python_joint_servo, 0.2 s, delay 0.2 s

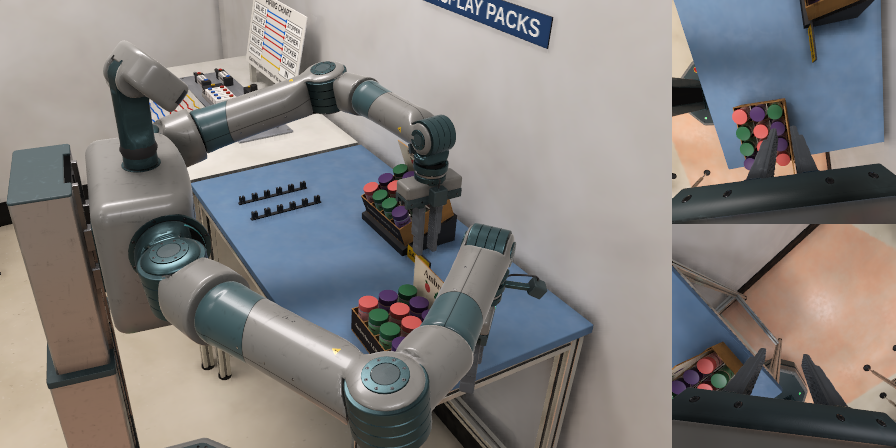R joints 98 66 -90 111 -85 95 -95, 538 -403 175, 0 0 -100, -63 -77 0, 66. L joints 103 6 -94 83 -77 89 -8, 604 -73 216, 1 0 -100, 100 10 1, 24. Torso joints 682. Base. Camera 24 -1156 1025, 28 80 -53, 94 -33 0
right.servo_j([1.703, 1.148, -1.575, 1.937, -1.484, 1.656, -1.664])
right.gripper.move(0.066)
left.servo_j([1.805, 0.101, -1.639, 1.449, -1.343, 1.550, -0.135])
left.gripper.move(0.024)
torso.move(0.682)
base.move(0.000, 0.000, 0.000)

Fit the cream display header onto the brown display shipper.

right.servo_j([1.702, 1.150, -1.575, 1.935, -1.485, 1.655, -1.668])
left.servo_j([1.817, 0.250, -1.632, 1.621, -1.335, 1.559, -0.111])
